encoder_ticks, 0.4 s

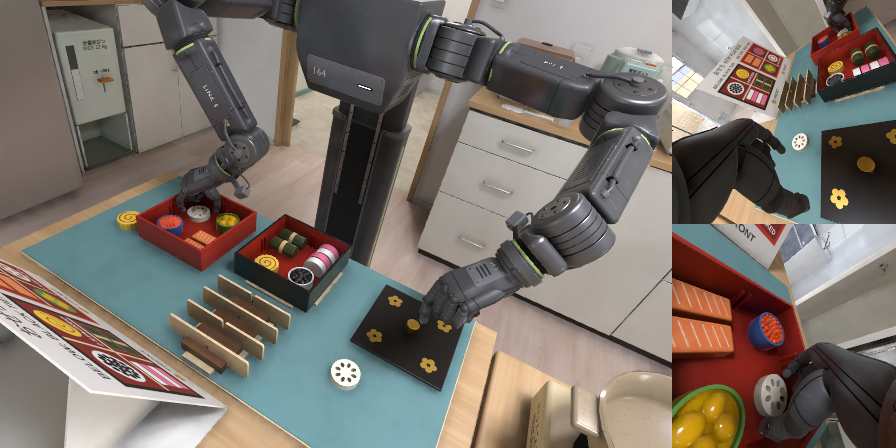R joints 101 6 -144 107 77 -76 148, 419 -149 760, -20 -17 -96, 64 -77 0, 36, tips 12 6 104, 13 73 105, 5 36 62, -8 34 55, -18 33 50. L joints 99 79 -116 90 124 -47 -58, 487 401 871, 0 0 -100, -62 78 0, 37, tips 12 -5 105, 13 -73 106, 5 -36 62, -8 -34 55, -18 -33 50. Torso joints 677. Base. Camera 927 381 1281, -75 -31 -59, -48 86 17
3193,2119,408,3266,2920,1188,3735,36,12,6,104,13,73,105,5,36,62,-8,34,55,-18,33,50,3172,2944,723,3073,3464,1509,1385,37,12,-5,105,13,-73,106,5,-36,62,-8,-34,55,-18,-33,50,677,0,0,2048

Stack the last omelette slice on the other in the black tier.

3334,2221,428,3360,2920,1188,3672,36,12,6,104,13,73,105,5,37,61,-8,34,55,-18,32,49,3173,2944,723,3074,3463,1509,1387,37,12,-5,105,12,-72,106,5,-36,62,-8,-34,55,-18,-33,49,677,0,0,2048
